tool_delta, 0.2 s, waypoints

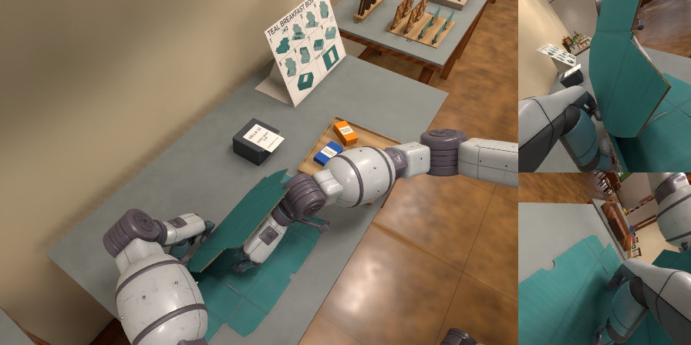R -24 922 445, -38 89 26, -58 -2 -81, 57, tips 15 4 153, 19 110 154, 8 54 91. L -164 890 434, 4 100 -4, -59 -1 -81, 26, tips 24 -26 133, 25 -90 135, 9 -54 93. Base. Camera 942, 1 79 62, 100 -1 0

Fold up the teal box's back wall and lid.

R508497523500502499499t506501501i502501501m500500500 L524500510501501501501t500499500i500498500m500500499
